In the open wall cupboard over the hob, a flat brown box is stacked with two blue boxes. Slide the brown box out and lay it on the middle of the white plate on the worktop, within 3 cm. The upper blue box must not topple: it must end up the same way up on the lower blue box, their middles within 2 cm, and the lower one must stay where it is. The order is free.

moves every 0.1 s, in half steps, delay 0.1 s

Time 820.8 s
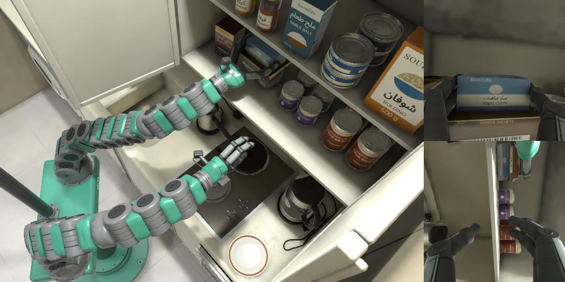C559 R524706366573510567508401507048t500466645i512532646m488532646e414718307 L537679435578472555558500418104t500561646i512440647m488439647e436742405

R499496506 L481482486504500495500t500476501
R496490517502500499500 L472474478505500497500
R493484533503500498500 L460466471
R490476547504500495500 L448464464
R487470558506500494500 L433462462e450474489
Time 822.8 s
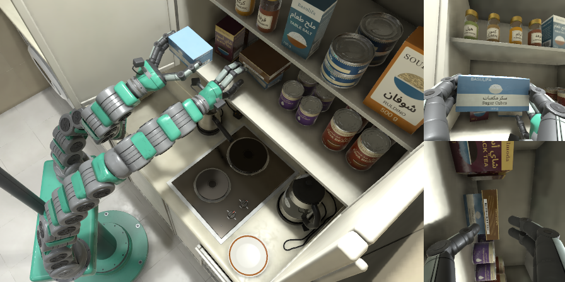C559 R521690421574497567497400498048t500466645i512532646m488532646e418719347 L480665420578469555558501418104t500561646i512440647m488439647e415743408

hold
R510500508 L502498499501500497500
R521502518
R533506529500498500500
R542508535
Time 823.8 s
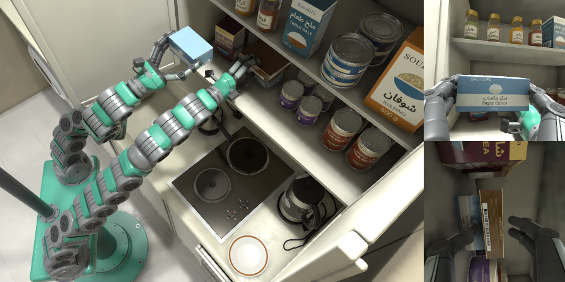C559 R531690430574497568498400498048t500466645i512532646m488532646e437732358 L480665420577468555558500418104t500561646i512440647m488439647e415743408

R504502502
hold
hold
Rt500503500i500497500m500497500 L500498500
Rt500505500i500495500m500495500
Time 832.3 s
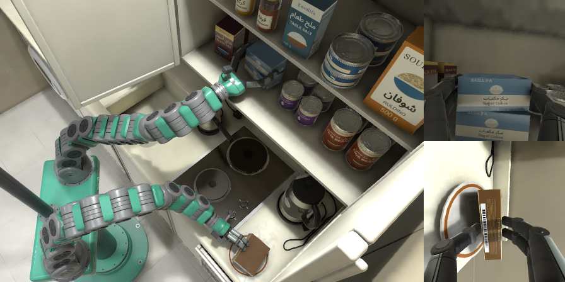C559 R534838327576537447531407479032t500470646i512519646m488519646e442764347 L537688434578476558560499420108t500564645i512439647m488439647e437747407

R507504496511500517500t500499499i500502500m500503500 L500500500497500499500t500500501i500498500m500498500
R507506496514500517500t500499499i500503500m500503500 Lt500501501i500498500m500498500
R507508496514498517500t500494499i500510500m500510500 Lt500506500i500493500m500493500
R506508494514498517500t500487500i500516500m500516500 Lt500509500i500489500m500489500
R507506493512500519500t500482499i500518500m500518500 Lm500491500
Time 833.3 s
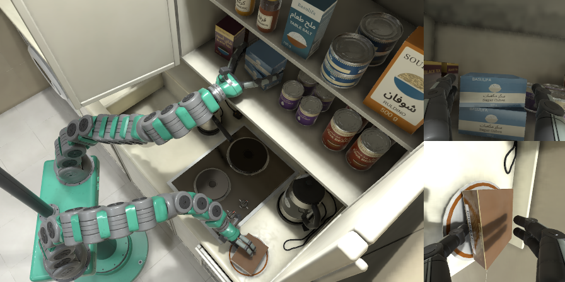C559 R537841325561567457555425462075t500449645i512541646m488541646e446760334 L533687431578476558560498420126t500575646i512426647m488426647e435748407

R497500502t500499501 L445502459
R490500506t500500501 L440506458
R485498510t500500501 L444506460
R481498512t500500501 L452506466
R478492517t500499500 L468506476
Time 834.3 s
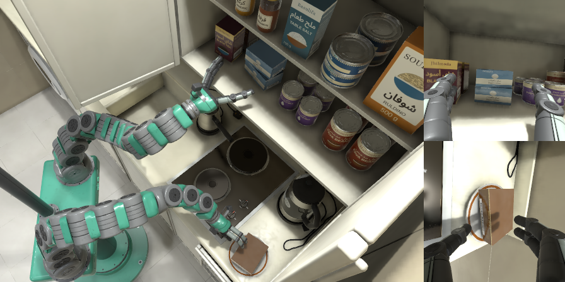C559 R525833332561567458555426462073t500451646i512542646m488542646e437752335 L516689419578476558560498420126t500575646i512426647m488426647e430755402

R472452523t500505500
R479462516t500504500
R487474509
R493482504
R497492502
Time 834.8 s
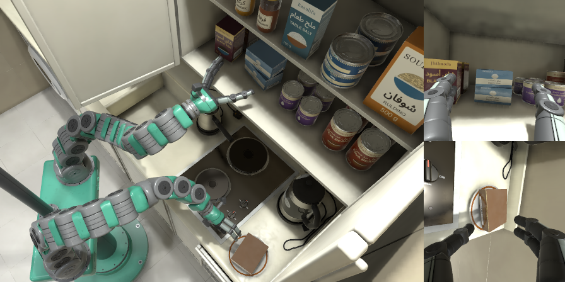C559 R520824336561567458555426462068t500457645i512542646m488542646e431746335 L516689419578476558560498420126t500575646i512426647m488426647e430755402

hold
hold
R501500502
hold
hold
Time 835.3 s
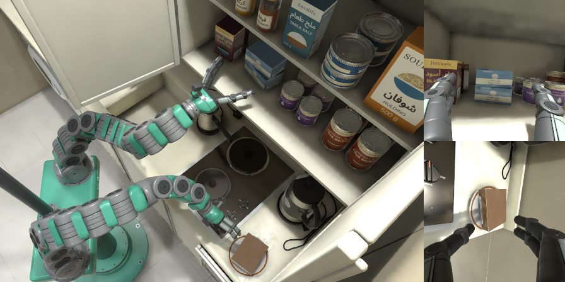C559 R520823336561567458555426462068t500457645i512542646m488542646e431746336 L516689419578476558560498420126t500575646i512426647m488426647e430755402

hold
hold
hold
hold
hold
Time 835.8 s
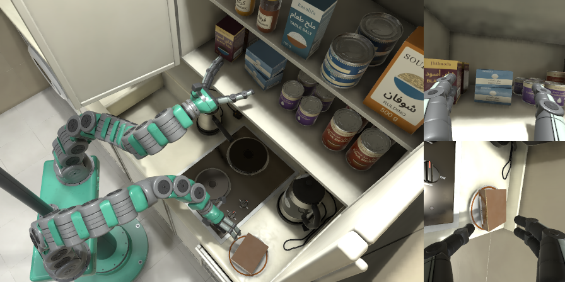C559 R520823336561567458555426462068t500457645i512542646m488542646e431746336 L516689419578476558560498420126t500575646i512426647m488426647e430755402

hold
hold
hold
hold
hold
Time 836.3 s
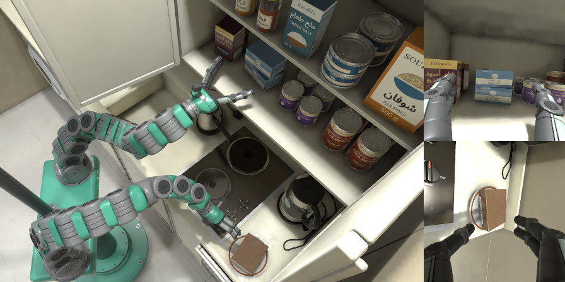C559 R520823336561567458555426462068t500457645i512542646m488542646e431746336 L516689419578476558560498420126t500575646i512426647m488426647e430755402

hold
hold
hold
hold
hold
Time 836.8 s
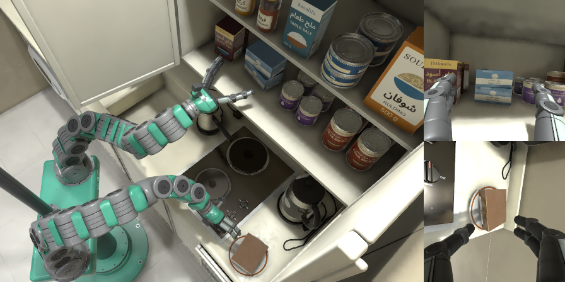C559 R520823336561567458555426462068t500457645i512542646m488542646e431746336 L516689419578476558560498420126t500575646i512426647m488426647e430755402

done
